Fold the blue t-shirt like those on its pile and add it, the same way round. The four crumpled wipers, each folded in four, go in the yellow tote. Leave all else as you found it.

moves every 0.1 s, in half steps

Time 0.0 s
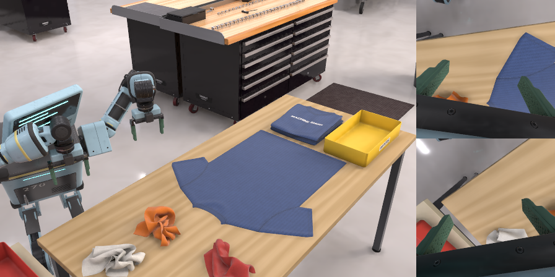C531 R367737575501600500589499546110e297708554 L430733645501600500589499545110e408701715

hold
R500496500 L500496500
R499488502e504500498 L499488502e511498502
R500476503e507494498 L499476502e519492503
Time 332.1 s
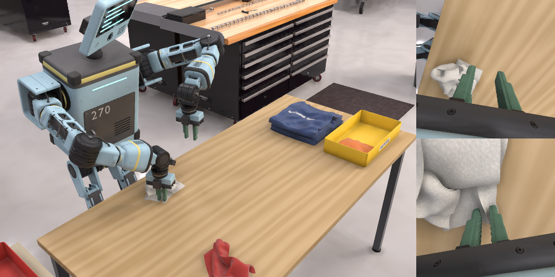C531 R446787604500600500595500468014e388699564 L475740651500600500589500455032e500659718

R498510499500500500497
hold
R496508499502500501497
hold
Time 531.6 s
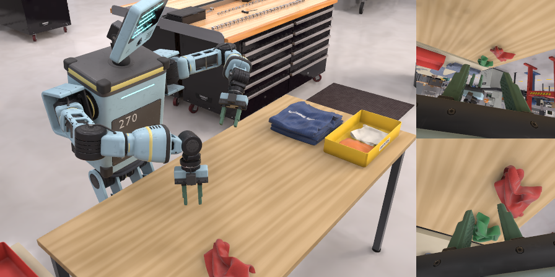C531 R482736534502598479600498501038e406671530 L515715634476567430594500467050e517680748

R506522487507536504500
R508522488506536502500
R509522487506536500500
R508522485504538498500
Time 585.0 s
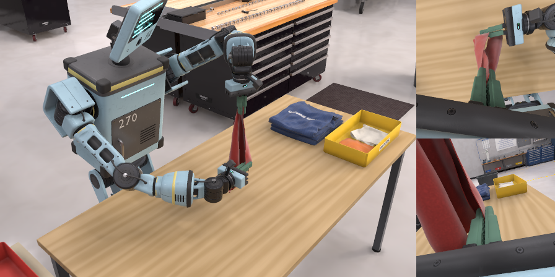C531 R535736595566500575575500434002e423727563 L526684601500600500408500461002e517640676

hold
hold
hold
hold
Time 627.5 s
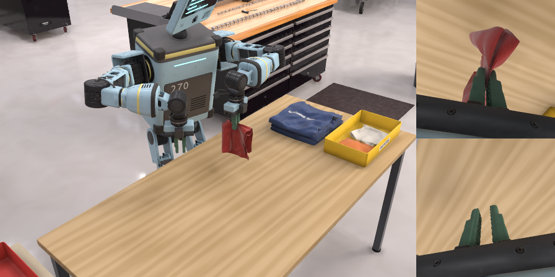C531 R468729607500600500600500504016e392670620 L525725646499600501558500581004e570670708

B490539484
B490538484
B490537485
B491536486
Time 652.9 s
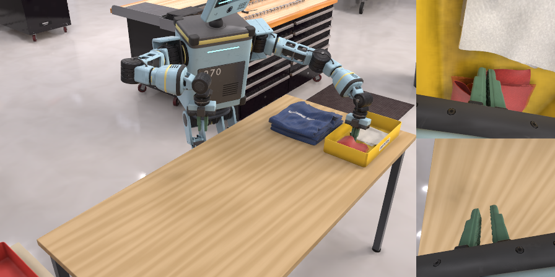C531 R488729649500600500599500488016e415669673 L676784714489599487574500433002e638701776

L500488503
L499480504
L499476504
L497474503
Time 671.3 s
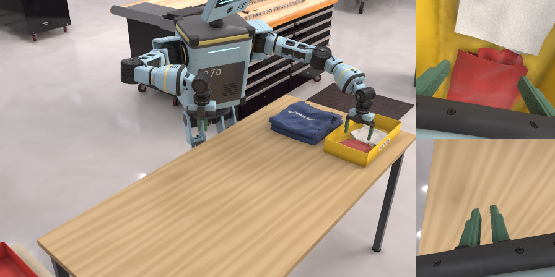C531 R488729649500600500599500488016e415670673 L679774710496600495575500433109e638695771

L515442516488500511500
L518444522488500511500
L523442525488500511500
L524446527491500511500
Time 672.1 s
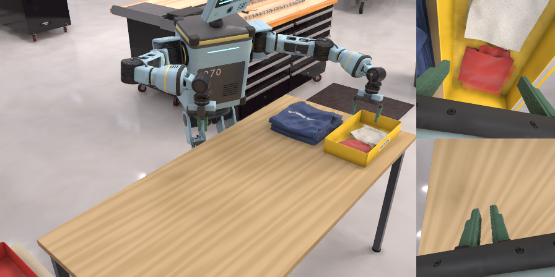C531 R488729649500600500599500488016e415670673 L686754718483597482575501433109e642688782

hold
R501500496497496500540 L490482499496500502460
R502498491493494499540 L477458499493500505460e506474532
R501498487489490498540 L459434498491500508460
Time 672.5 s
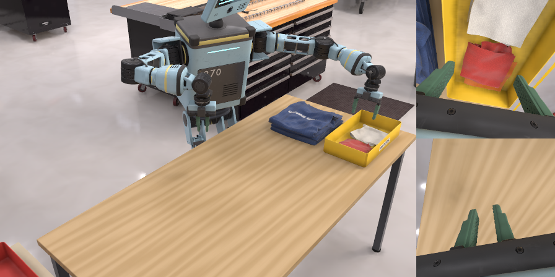C531 R489729648500600498600500490031e415669673 L683750718482596480575500433087e643685785

R500498484487486499540 L440424495488502511463
R502502483487486499540 L426426496487502512500
R503498481486486498540 L418430497487502512500
R503496481486486498535 L410438496487502512500
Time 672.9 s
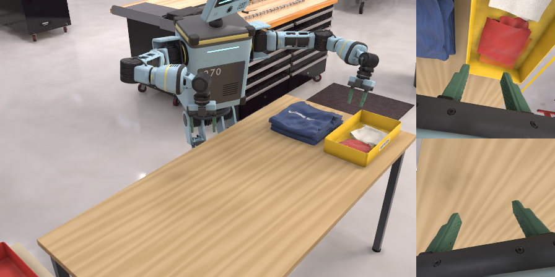C531 R489728644502599488600498501089e414669673 L669734717475592471574499433050e644680799

R503496481486486498500 L405446496485502514500
R502496483486486498500 L400454495484502515500
R502498483487486499500 L395462495485502517500
R503498484489488498500 L393470494485502517500
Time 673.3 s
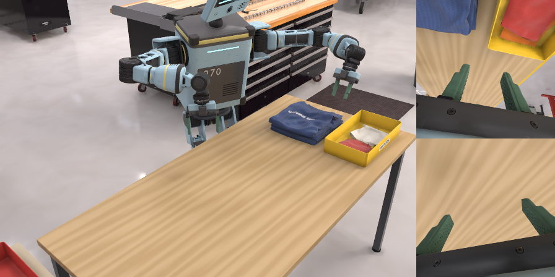C531 R489727640504597478599498512110e413669674 L648724717466586462573499432050e644680810

R503498487490490499500 L393474494485502517500
R502498489490490499500 L393476494485502514500
R502496489490490499500 L393478494487500512500
R502498489491490498500 L393482494488500514500
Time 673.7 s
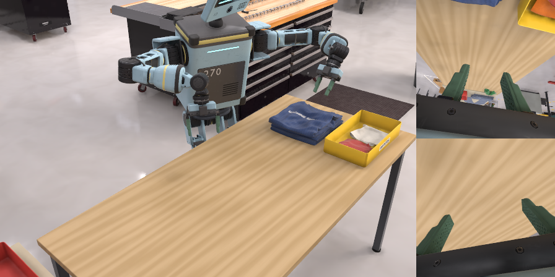C531 R490727638507596471598499519110e412669674 L625719716458578454573499431050e643680817

R502498489491492498500 L393486494488502514500
R502500489493492499500 L392488496488502511500
R502498489493492499500 L395490495488502511500
R501498493493494499500 L413492496491502511500
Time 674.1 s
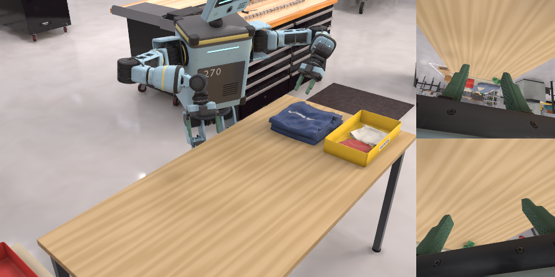C531 R490727635509594466597499525110e411670675 L602716715451570448572499431050e643681818

R501498496494496500500 L439496497493502508500
R501500496497498500500 L469498499
R501500498
L500500500
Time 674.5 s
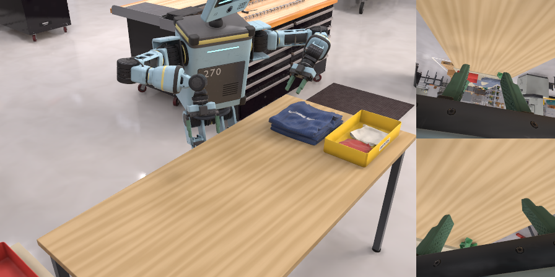C531 R490726634510593464596500527110e411670675 L594715715449567447572500430050e643681817

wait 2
B500499500
B501497501
B501495502
B502492503
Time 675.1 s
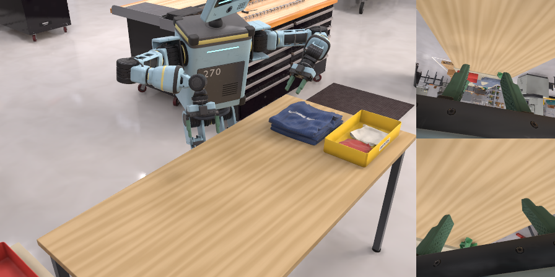C531 R490726634510593464596500528110e410670674 L593715714449567447572500430050e642681817

B502490503
B503489504
B503487504
B504485505
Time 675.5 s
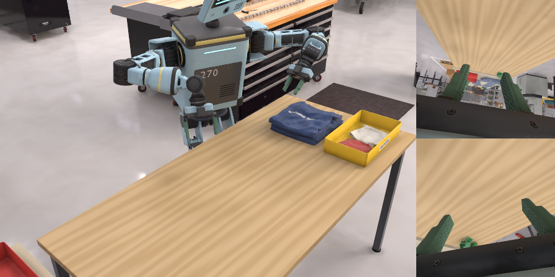C531 R488726631511593464596500529110e407670670 L590715712449567446573500431050e637681815

B504482506
B505480507
B505479507
B506477508
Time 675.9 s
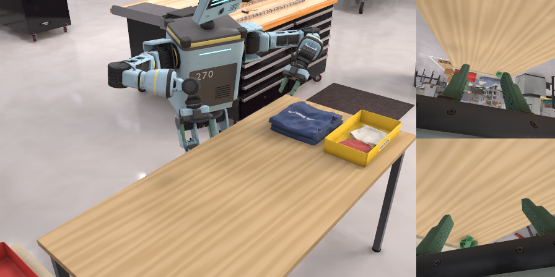C531 R484726625511593464595500530110e403670663 L584715709450567445574500433050e630681813

B506476509
B506474509
B507472509
B507470510
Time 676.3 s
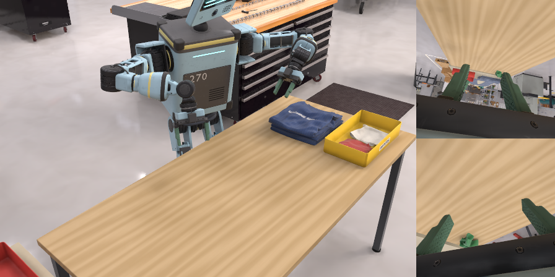C531 R479726618512593465594500533110e397670653 L577715704452567444576500435050e620681809

B507469511
B508468511
B509467512
B509465512
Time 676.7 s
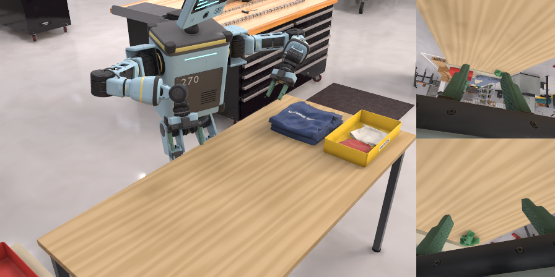C531 R473726608513593465593500536110e390670641 L569715698454567442578500437050e608681804

B509464512
B509463513
B509463513
B509462513
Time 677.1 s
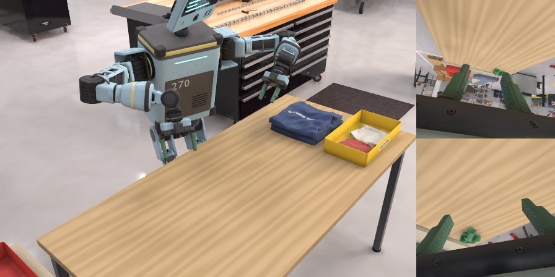C531 R467726597515593466592500540110e383670627 L559715690456567440580500440050e594681798

B510461513
B510460514
B510459514
B510459514
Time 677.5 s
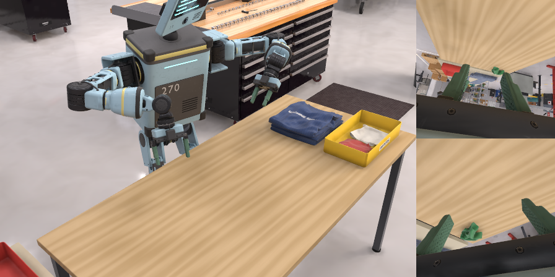C531 R461726585516593466590500543110e375670611 L549715682458567439583500444050e579681791

B510459514
B510459514
B510459514
B510460514
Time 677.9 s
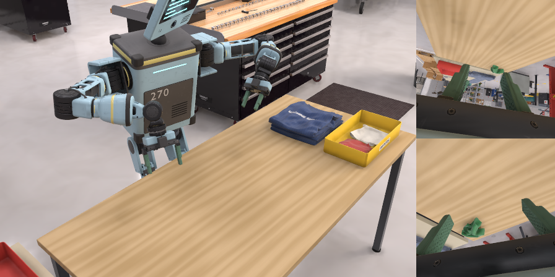C531 R455726572518593467588500547110e368670594 L538715672461567437585500447050e565681783

B511459515
B510459514
B510460514
B510461514
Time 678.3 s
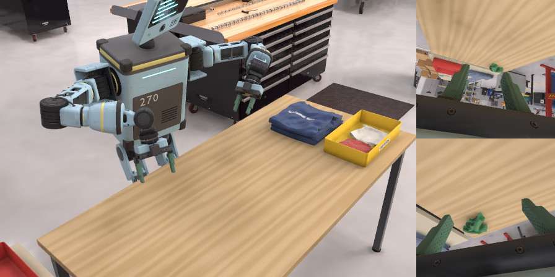C531 R449726559519593468586500551110e362670578 L529715663464567435587500451050e550681774

B510461514
B509462513
B509463512
B509463512
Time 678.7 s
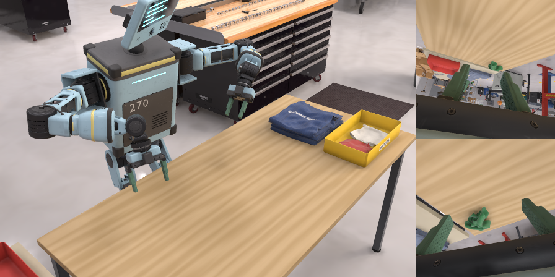C531 R445726546520593469584500554110e357670562 L520715653466567434589500454050e537681766

B509464512
B509465512
B508467512
B508469511
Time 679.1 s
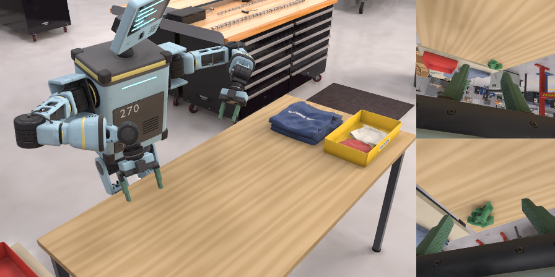C531 R441726535521593469582500557110e353670547 L513715644469567433591500458050e525681757

B507470511
B507471510
B507472509
B507474509
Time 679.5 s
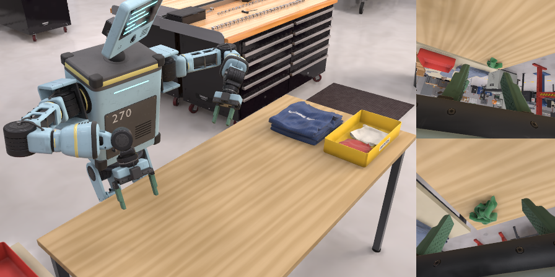C531 R438726525522593470580500560110e350670534 L506715637471567432592500460050e516681750

B506476509
B505477508
B505479507
B504481506
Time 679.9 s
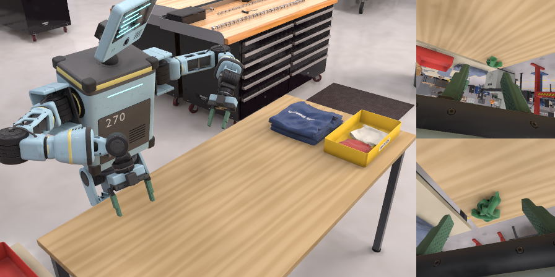C531 R437726517523593471579500562110e348670525 L502715631472567431593500463050e509681744

B504483506
B504485505
B503488504
B502490504
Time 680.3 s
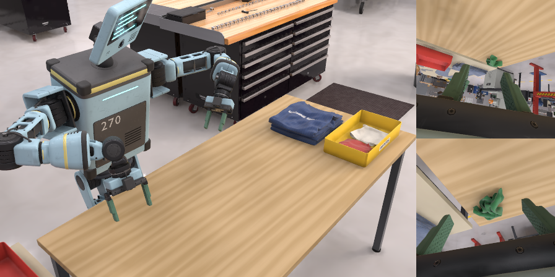C531 R435726512523593471578500563110e346670518 L499715626474567431593500464050e504681740

B502491503
B502493502
B501495501
hold
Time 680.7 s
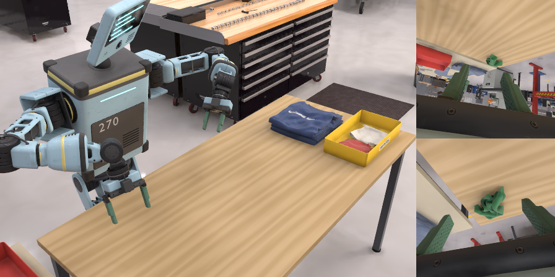C531 R435726510524593471577500563110e346670515 L497715624474567431594500465050e502681738

hold
hold
R505504494501508498460
R509508487505516497500
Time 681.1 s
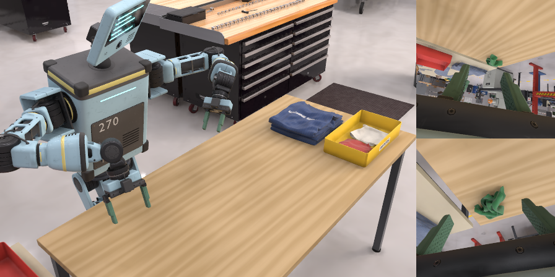C531 R435727510523593471579500562109e346670515 L497715625474567431594500465050e501681738

R516512479510524495500
R521516476512530492500
R522520474512532492500
R519520472512532492500
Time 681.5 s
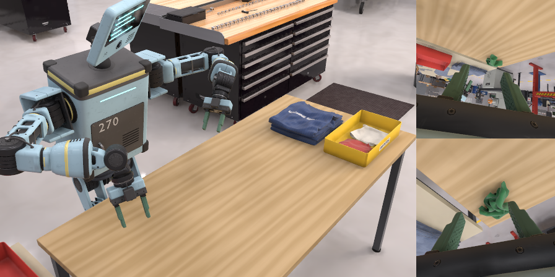C531 R439730504522594474589491544070e350672515 L497715625474567431594500465050e502681738

R519520469512534492500
R521522470511534491500
R521524470511534491500
R521524470514534491500
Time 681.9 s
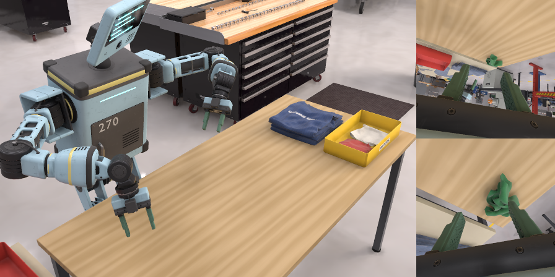C531 R443735498522595477597482519070e354675515 L497715624474567431594500465050e501681738

R519526469512534492500
R518526468511534494500
R518526471511534494500
R516528469510534495500
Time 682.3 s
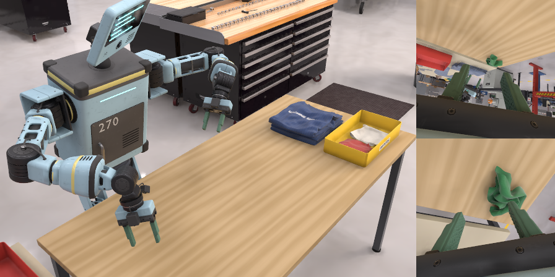C531 R447740491522595480597476492070e359679515 L497715624474567431594500465050e501681738

R514530469508534497500
R514530469510536498500
R515532468510536498500
R515534468508534497500
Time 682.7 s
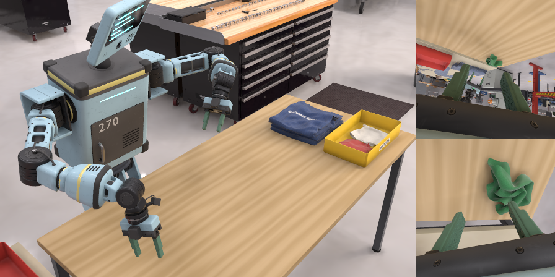C531 R450747484519597482591476465070e367683516 L497715625474567431594500465050e501681738

R513536467508534497500
R513536467510536498500
R512538465510536498500
R512538468508534497500
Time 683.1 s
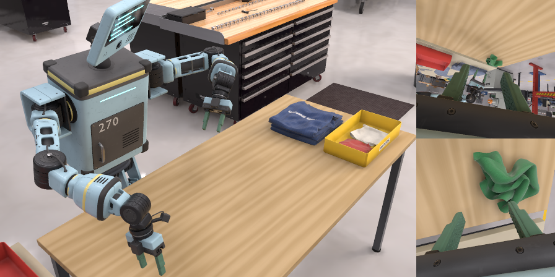C531 R453755477516597485577478441070e376689519 L497715625474567431594500465050e501681738

R510532471507528498500
R507522480504520498500
R504512490501510498500
hold
